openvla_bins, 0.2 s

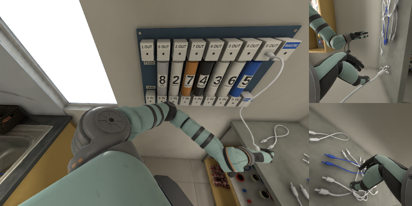R 682 313 351, -3 78 62, 85 34 -39, 27, tips 13 12 105, 13 67 105, 6 37 62. L 450 212 453, 59 3 80, -80 8 59, 25, tips 13 -20 105, 18 -58 105, 4 -58 105. Base. Head 52 42. Camera 1500, -2 -73 -68

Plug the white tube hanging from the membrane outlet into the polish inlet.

128 128 128 128 128 128 84 128 128 128 128 128 128 128 128 128 135 136 136 139 146 108 81 128 128 128 128 128 128 128 128 128 128 128 128 128 128
